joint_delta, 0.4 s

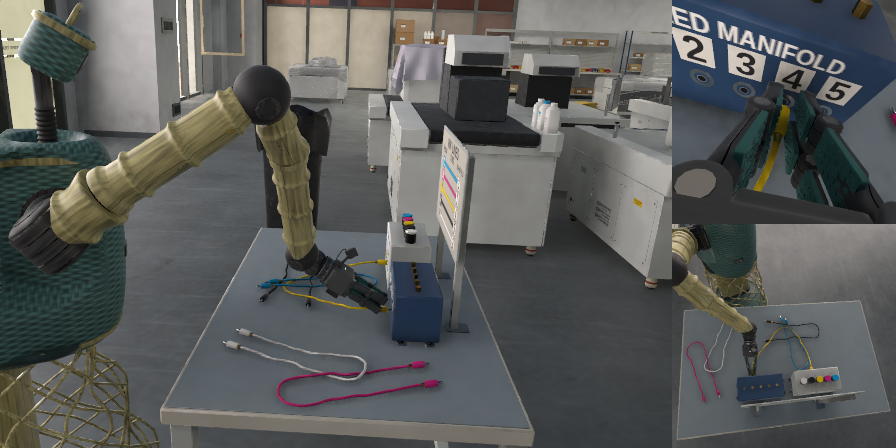R joints 129 12 21 118 39 59 148, 813 -193 73, 80 -30 -51, -35 -94 0, 14. Torso joints 586. Base. Camera 264 -1497 726, 30 91 -30, 95 -30 3

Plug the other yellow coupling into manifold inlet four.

R496503498484499491492486 B500500500
